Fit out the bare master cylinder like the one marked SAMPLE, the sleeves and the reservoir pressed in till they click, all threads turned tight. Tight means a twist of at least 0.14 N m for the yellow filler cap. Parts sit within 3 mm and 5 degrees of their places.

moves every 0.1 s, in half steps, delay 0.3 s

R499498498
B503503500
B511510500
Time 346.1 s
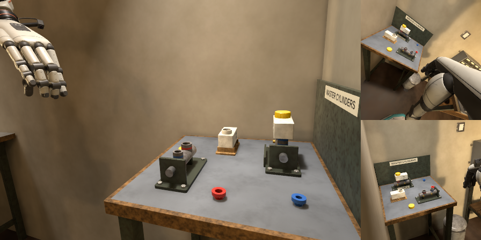C513 R407509403499600499586500449136t521485675i530648677m506649678r482650673l460647646e301420348

B521520500
B531530500
B538537500
B541540500
B542540500
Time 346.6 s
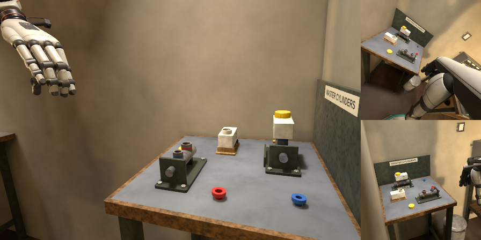C513 R421508406500600499586500449136t521484675i530648677m506649678r482650673l460647646e313420350

B539537500
B534533500
R495498497 B528527500
B518517500
B507507500
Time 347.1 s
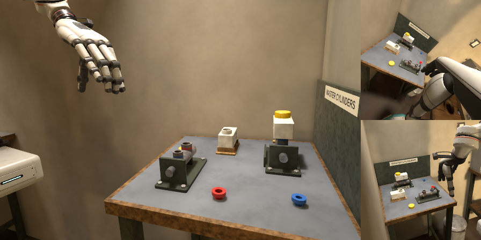C513 R450509413499600499586500449136t521484675i530648677m506649678r482650673l460647646e342420357

hold
hold
hold
hold
hold
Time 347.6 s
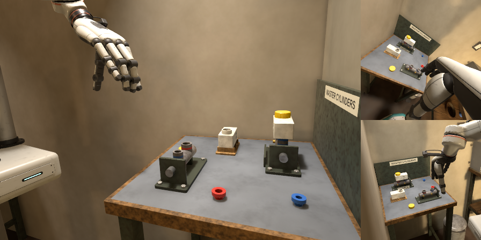C513 R454509414499600499586500448136t521484675i530648677m506649678r482650673l460647646e348420359

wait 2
Rr500499500
Ri502500500m501500500r500474501l501492504
Ri503500500m502500500r501432485l504456508
Ri503500500m503500500r503413443l509416484
Rr503440428l509420443
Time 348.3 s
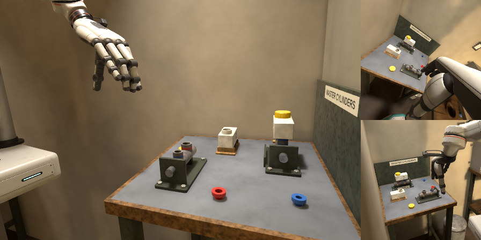C513 R454509414499600499586500449136t521485675i530648677m506649678r482643673l460645647e349420359

Rr502477441l506458436
Rr501498474l501494461
Rl500502485
R501500498t500502501i500495501m500498500r500500497l501500493
R514504490500502500500t500507501i500489501m500492500l501500495
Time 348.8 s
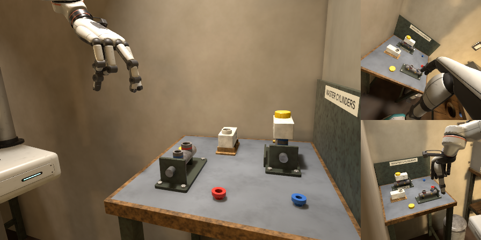C513 R454509414499600499586500448136t521484675i533648677m509649678r485557599l469554594e349420359

R527508479500504500500t500512502i500486501m500488500
R548514467500508500500t500514501i501489500m500488500
R566516455499512498500i501489500m500488500
R578520447499512498500i500489500m500488500
R583524444499512498500t500503498i500489500m500488500
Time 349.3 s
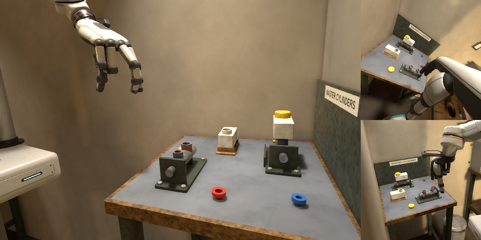C513 R458510411499600499585501447123t521492677i533635678m509639678r486557594l470556585e351419363

R583526444499514498500t500509500i500489500m500488500
R583524444499514496500t500512500i500489500m500488500
R585524443499514496500t500512500i500489500m500488500
R585526443499514496500t500510500i500488500m500488500
R581526444499514496500t500510500i500488500m500488500
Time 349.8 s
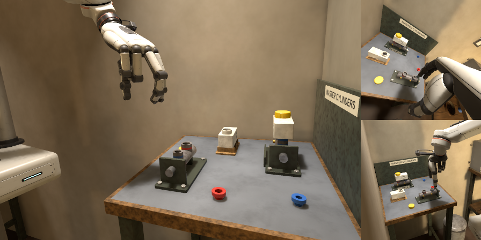C513 R483518396497600500577502436088t522508677i534616678m509618678r486557594l470556585e366417373

R583528444498514494500t500511500i500494500m500489500
R583528444498514494500t500510500i500495500m500495500
R582528446499514496500t500511500m500497500
R584528445499514496500t500503499i500496499m500497499
R582528446497514497500t501519496i499489497m500488497r500501497l500500497
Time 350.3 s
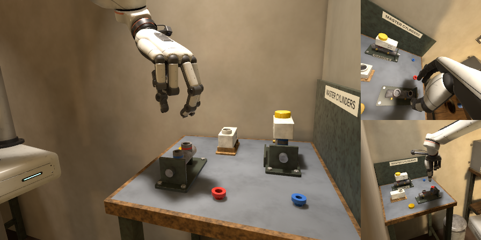C513 R504525382498600500569502428057t522523677i534602678m509602678r486557594l470556585e388421378

R581530444497514497500t500503500i500501500m500499500r500501500l501500500
R584532445499512496500t500512498i499496499m500496499r500500499l500500499
R582534446499512496500t499494502i501506502m500506502r500500502l500500502
R580534447499514496500i500503501l500500501
R578536447499514496500
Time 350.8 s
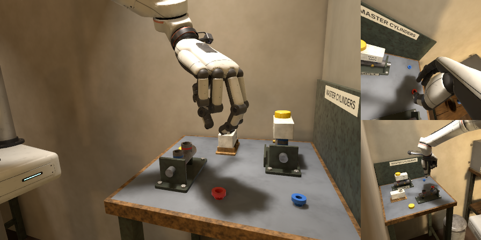C513 R527534368498600500559501419037t522538675i533596677m509595677r486557592l470556584e411432378

R579538449499512496500
R572542453499510496500
R561544461499510496500
R542538473499508496500
R523530485
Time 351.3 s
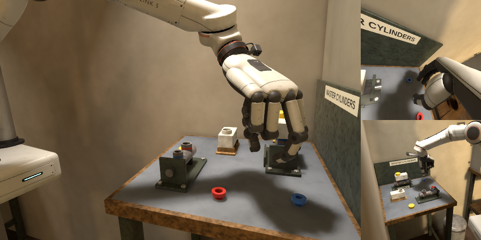C513 R550545353498600500549501413044t521534677i533599678m509599678r486557594l469556585e433451375

R509516495
hold
hold
hold
hold
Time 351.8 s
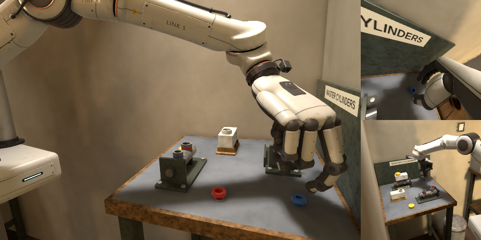C513 R558554348498600500545501411044t521534677i533599678m509599678r486557594l469556585e439460374

hold
R496496499
hold
R496496499
hold
hold
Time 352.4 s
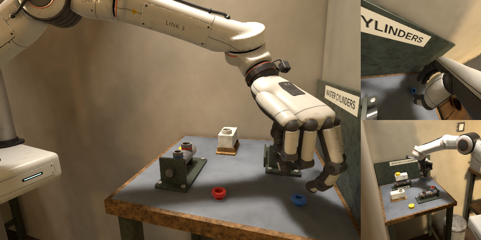C513 R558554348499600500545500411044t521534677i533599678m509599678r486557594l469556585e439459374

R496512499
R496530499500502500500
R496542499
R498540501
R498532501
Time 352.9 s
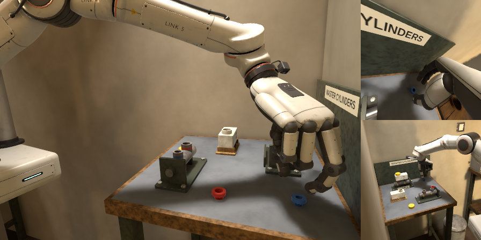C513 R557557348499600500545500410044t521534677i533599678m509599678r486557594l469556585e439460374

R498520501500500500500
R498506499
hold
hold
hold
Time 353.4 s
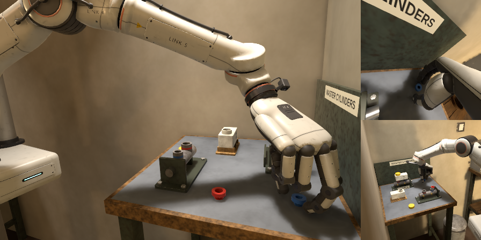C513 R557565348499600500544500410044t521534677i533599678m509599678r486557594l469556585e441463374

Rt500507500i500494500m500494500
Rt500512500i500488500m500488500
Rt500513500i500487500m500487500
Rt500501499i500498499m500499499
Rt501505499i500497499m500498499r500500498l501500498
Ri500497499m500498499r500500496l501500496
Rt501506499r500500496
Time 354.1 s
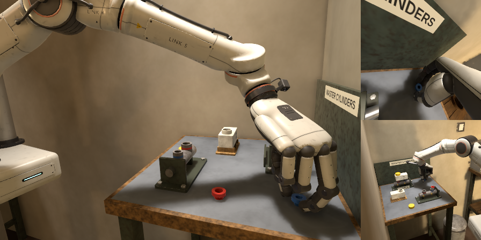C513 R557565348499600500544500410021t521545677i533588679m509587678r486557594l469556585e441463374

Rt500504499r500500496l501501496
Rt500504499i499497499r500500496l501501496
Rr500501496
Rt500503500r500501496l500501497
R496490501500498500500t501502500
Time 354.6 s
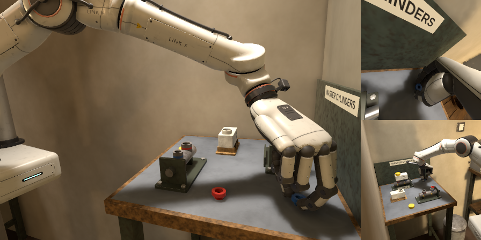C513 R557565348499600500544500410019t521547676i534588678m509587677r486557588l470557579e441463374

R492474502500496500500r500502498
R478456511500492500500t501503499
R455446524500484500500i500498500r499501500
R433446535500478500500
R420448541500474500500t501505499i500497499m500499500
